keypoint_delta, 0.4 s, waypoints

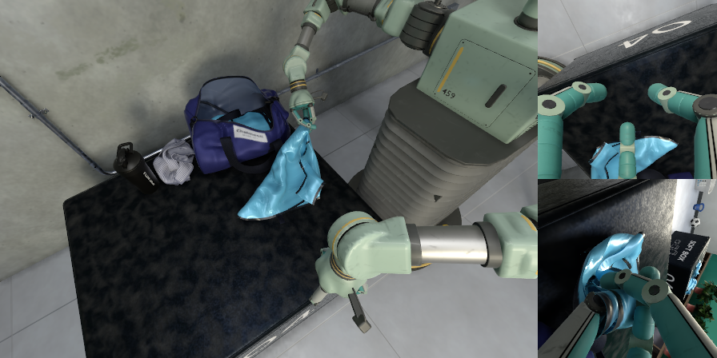R 80 703 656, 16 63 -76, -31 -70 -64, 29, tips 0 16 136, 0 -21 136, 30 4 127. L 83 608 112, -7 100 -4, -74 -8 -66, 50, tips 0 33 147, 29 -17 147, -29 -16 147. Camera 834, -7 83 55, 100 9 0

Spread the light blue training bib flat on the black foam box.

R499503504505514514496490489t500510490i470504478m499480492 L500500500497500497503500503t500500500i500500500m500500500
